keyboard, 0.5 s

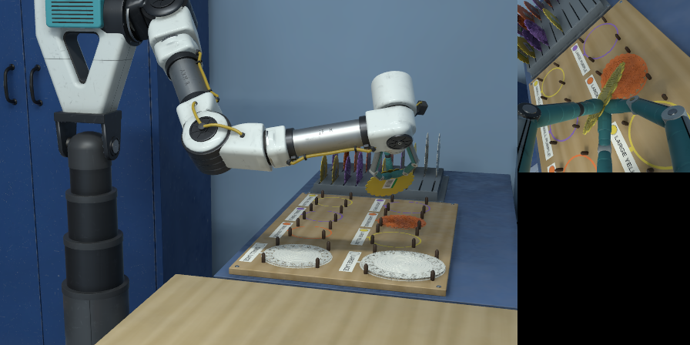R 289 361 1611, 14 66 74, 16 72 -68, 0, tips 0 -7 199, 4 4 199, -4 4 199. Base. Camera 1300, 0 22 98, 100 0 0

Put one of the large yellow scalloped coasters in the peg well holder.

> d5 f75 s54 i2 e7 j9 z12
